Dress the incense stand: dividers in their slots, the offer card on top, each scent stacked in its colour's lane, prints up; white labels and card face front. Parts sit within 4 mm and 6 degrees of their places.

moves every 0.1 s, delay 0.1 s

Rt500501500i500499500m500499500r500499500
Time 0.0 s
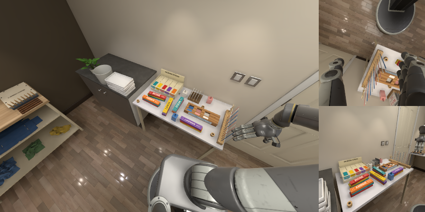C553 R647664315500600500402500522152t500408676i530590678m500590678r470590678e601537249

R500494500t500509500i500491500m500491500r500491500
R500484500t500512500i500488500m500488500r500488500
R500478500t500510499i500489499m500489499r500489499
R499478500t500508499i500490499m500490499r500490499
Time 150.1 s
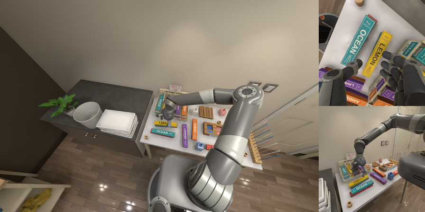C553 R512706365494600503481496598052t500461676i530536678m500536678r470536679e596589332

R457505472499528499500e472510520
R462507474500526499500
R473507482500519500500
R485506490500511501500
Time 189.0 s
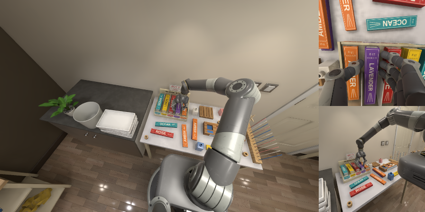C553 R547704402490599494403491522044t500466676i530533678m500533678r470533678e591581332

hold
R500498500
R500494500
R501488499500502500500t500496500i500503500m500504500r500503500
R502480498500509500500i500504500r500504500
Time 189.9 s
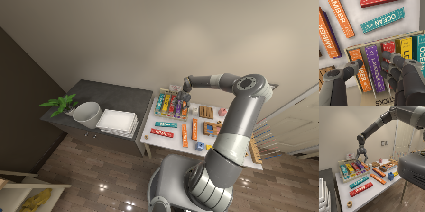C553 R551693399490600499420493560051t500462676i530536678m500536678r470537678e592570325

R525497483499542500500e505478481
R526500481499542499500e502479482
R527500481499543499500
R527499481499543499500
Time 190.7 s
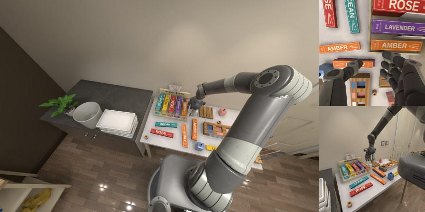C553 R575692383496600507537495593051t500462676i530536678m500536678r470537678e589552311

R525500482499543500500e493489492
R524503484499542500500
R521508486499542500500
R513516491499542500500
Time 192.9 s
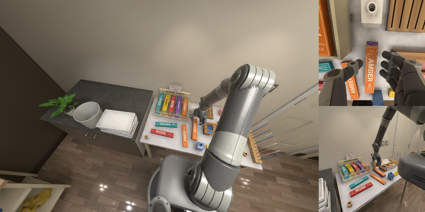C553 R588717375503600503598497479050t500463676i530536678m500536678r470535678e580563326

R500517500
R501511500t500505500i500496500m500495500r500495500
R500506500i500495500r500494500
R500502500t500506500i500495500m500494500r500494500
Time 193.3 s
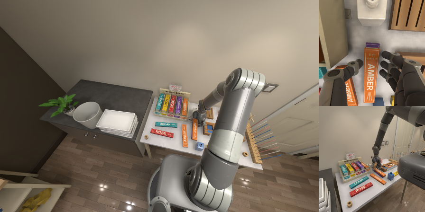C553 R588724375503600503598497479048t500463676i530534678m500534678r470534678e580566329

Rt500501500i500499500m500499500r500499500
Rt500504499i500499499m500498499r500498499
R500500500500501500500t500506498i500497499m500497499r500497499
Rt500508498i500496499m500496499r500496499
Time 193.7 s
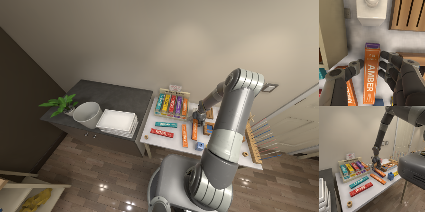C553 R588725375503600503598497478039t500468676i530531678m500530678r470529678e580567329

hold
R500499500t500507498m500496499r500496499
R500496500t500507498r500495499
R500487500i500496499
R500478500
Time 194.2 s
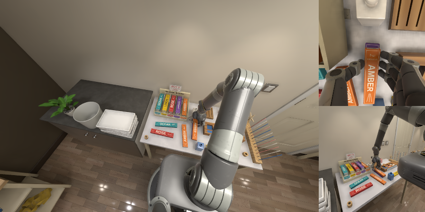C553 R588723375503600503597497478038t500469676i530530678m500530678r470529678e579565328

R500471499
R500469499
R500478500500500500500e502486487
R500490500
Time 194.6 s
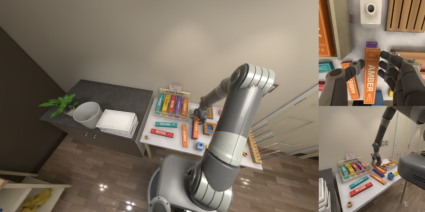C553 R588711375504600504597497478038t500469676i530530678m500530678r470529678e579556322

R500497500
hold
hold
hold
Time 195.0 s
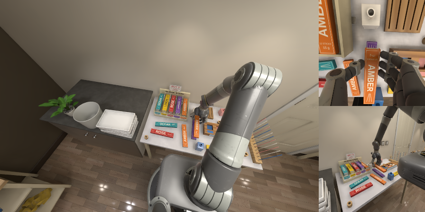C553 R588709375504600504597497478038t500469676i530530677m500530678r470529678e579556321

R500500501500499500500
R500499501500497500500
R498496501500489500500
R496492503500481500500
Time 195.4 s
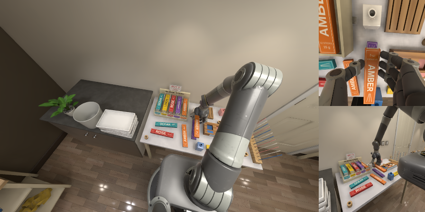C553 R588709375504600504598497482038t500469676i530530677m500530678r470529678e579556321

R493489505500471500500
R492486506500464500500
R491485506500460500500
R491484506500458500500
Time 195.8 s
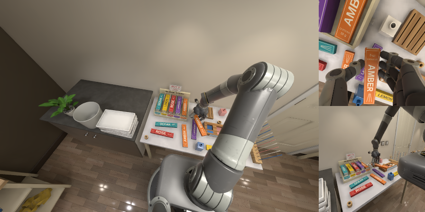C553 R585704378502600505596497529038t500469676i530530677m500530678r470529678e583554318

R491484507500458501500e518500488
R491484508500458501500e519502489
R491485507500458500500e517502491
R491485507500458500500
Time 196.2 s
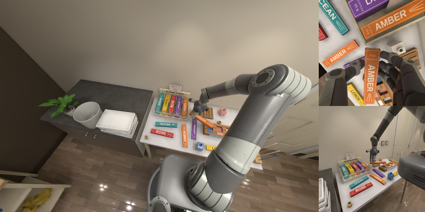C553 R580696381498600505551497586038t500469676i530530677m500530678r470529678e591554312

R490485508500458501500
R490487508500458501500
R488491509500458500500
R486495510500458500500
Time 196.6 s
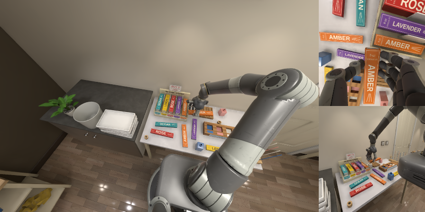C553 R575690385494600503488497599038t500469676i530530677m500530678r470529678e596556311

R485498512500458500500e508515508
R485499512500458500500
R485500512500458500500
R483500512500459500500
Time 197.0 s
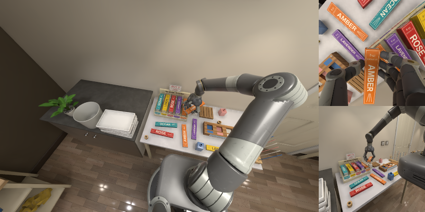C553 R569690389494600499436497577038t500469676i530530677m500530678r470529678e598561313

R484501512500461500500
R487501511500464500500
R491502509500473500500e499513510
R494503506500484500500
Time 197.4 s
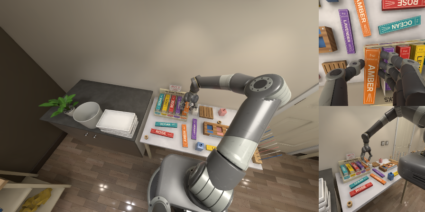C553 R563690395495600495404497527038t500469676i530530677m500530678r470529678e597568320

R497503503500492500500
hold
hold
hold
hold
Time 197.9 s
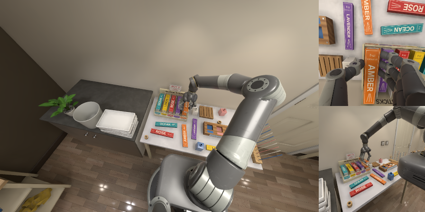C553 R562691395496600495402497520038t500469676i530530677m500530678r470529678e597569321

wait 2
R500501501
R501505502
R502514505499500501500
R503521507498500501500
R503523507
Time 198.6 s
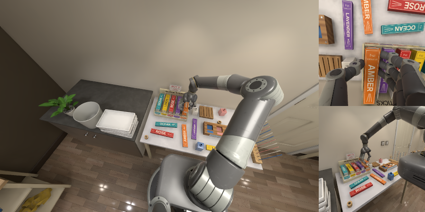C552 R562694397495600494402496520038t500469676i530530677m500530678r470529678e597572323

R501521504
R499515501
R499509500t500505499i500497500r500497499
R499504500t500502500i500499500m500499500r500499500
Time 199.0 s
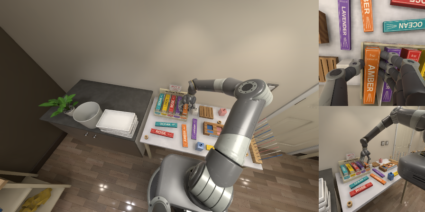C553 R563703399495600493402496520038t500469676i530530678m500530678r470529678e596579327

Rt500499500i500501500m500501500r500501500
R500500500t500498500i500502500m500502500r500502500
Ri500502500m500502500r500502500
Rt500499500m500502500
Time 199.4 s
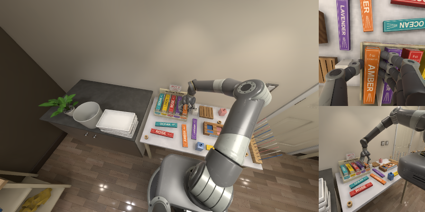C553 R563704399495600493402496520041t500467676i530532678m500531678r470531678e596579328

Rm500501500r500501500
Rt500499500r500502500
hold
Rt500499500
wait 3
R500498500
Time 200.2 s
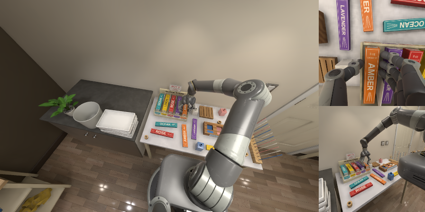C553 R563704399495600493402496520044t500465676i530532678m500532678r470533678e596579327

R499494499
R497490498500501500500t500496500i500504500m500504500r500504500
R489486495500507500500
R478484491500513500500
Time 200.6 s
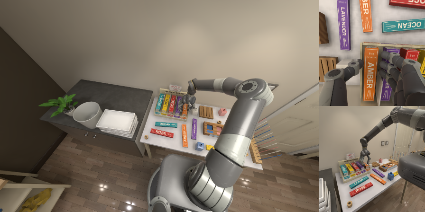C553 R560700398495600494403496525049t500463676i530535678m500535678r470536678e595575326

R464488486500521500500r500501500e489483497
R454494481500527500500
R448498478500531500500e465473502
R446500477500532499500e446465503
